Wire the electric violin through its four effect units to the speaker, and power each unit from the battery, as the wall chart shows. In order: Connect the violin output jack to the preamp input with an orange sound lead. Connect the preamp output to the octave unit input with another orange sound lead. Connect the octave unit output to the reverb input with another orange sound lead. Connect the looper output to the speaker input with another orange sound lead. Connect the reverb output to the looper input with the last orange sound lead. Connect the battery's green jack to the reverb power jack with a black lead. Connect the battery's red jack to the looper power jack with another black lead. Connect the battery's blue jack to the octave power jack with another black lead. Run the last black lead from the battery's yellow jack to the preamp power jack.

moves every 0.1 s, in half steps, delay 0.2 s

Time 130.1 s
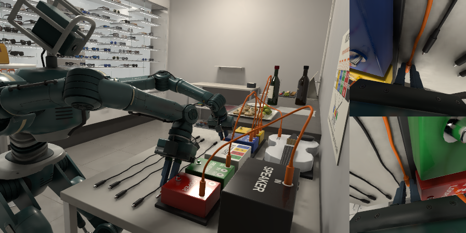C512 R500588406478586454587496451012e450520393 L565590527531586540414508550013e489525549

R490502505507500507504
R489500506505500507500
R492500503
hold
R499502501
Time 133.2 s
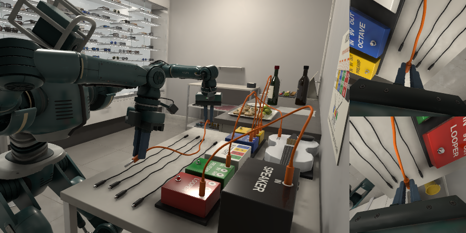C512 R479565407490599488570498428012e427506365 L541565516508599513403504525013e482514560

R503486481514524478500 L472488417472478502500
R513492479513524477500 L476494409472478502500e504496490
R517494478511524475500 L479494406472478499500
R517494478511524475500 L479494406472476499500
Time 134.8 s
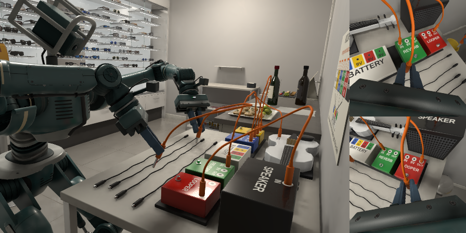C512 R498557395564577504507499400012e402513348 L523558440525576440407501463013e487514545

R569504500501506469500 L529504432472494486500
R566504497498502472500 L532506446475498486500
R551502497499500477500 L528506463481500488500
R531500498500500484500 L520502478488500492500
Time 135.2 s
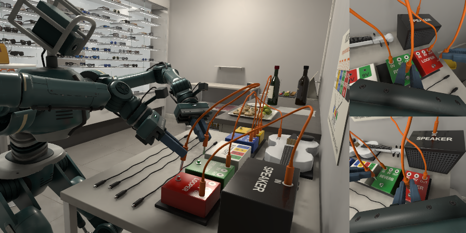C512 R513558396580560499499500400012e410517350 L526559422535560428410500456013e490516535

R514500499 L511500488
R506500500 L505502497499498499500
hold
L501500501
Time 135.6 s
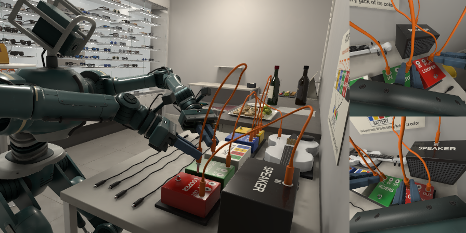C512 R521558395586550499499500400012e413521351 L531559416538550422410500457013e491521531

R500500500
hold
hold
hold
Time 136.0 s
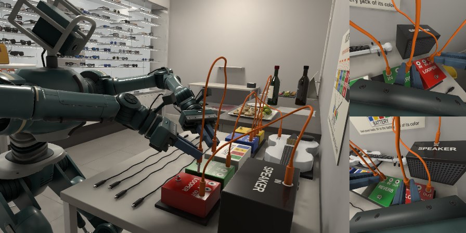C512 R521558395586550499499500400012e414521351 L531559416538550422410500456013e491521531

R503500500 L500500497
R514502499 L503502487
R527506500e521496513 L511504475
R540510498499502499500e528498517 L519506461e500500455
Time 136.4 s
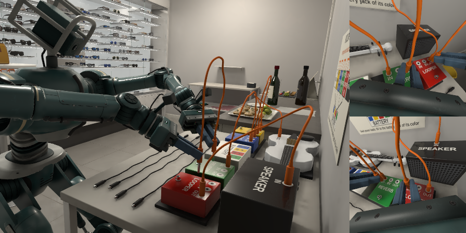C512 R521558395586550499499500400012e414521351 L531559415538550422410500456013e491521531

R542512497e532504518 L519508455e500502446
R530516500e522508511 L514510467
R513518501 L507516483
R503518500 L504518496
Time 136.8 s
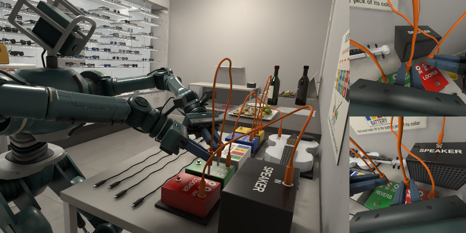C512 R529560395587550498498500400012e419521354 L534561408538550422410500456013e491521522

R501518499 L501518499
R500520500 L500520500
R500522500 L500522500
R500522500 L499524499
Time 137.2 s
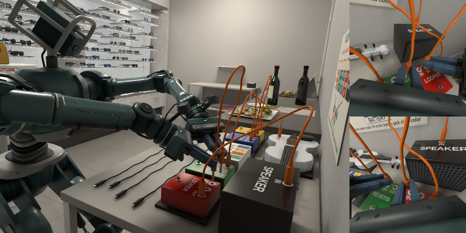C512 R530564395587550498498500400012e421523355 L535564406538550422410500456013e492524520

R499526499 L500524500
R499526499 L500526500
R500532497 L500534500
R501536499 L500536500
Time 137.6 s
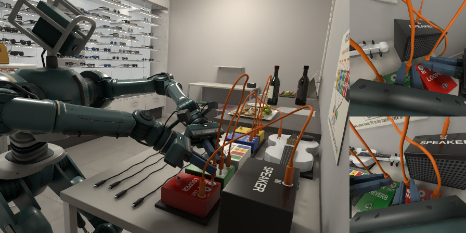C512 R530568395587549498498500400012e421526354 L535568406538549422410500456013e492526519

R501538499e506510502 L500542500
R501544499 L501546499
R501544499 L501542499
hold
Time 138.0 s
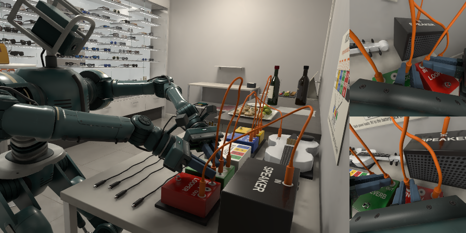C512 R530571395588547498498500400012e422529354 L535571406539548421410501456013e493530520

hold
hold
R501516499 L500518500
R501504499 L500504500e498480493
